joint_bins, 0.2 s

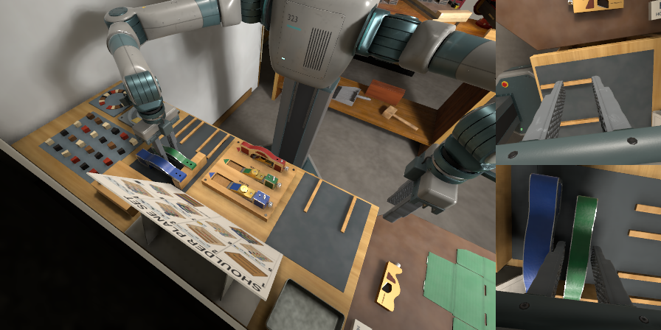R joints 81 45 -85 106 -96 90 -29, 591 -246 46, 0 0 -100, -100 2 0, 38. L joints 111 70 -104 118 -81 92 -44, 492 407 169, 0 0 -100, 100 -2 0, 40. Torso joints 722. Base. Camera 870 211 649, -51 -28 -81, -51 86 3

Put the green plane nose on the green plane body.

128 128 128 128 128 128 128 0 128 128 128 128 128 128 128 79 128 128 128 128
